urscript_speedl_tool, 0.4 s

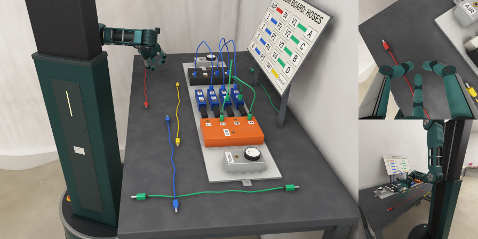R -110 588 1385, 20 85 49, 55 32 -77, 24, tips 0 -20 153, 18 10 152, -18 10 152. Base. Camera 647, 0 54 84, 100 0 0

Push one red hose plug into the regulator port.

speedl(in_tool([-0.028, -0.163, 0.052, 0.64, -0.31, 0.99]), a=5)
rq_move(213)
set_thumb([0.000, 0.000, 0.000])
set_index([0.000, 0.000, 0.000])
set_middle([0.000, 0.000, 0.000])
set_base([0.000, 0.000, 0.000])
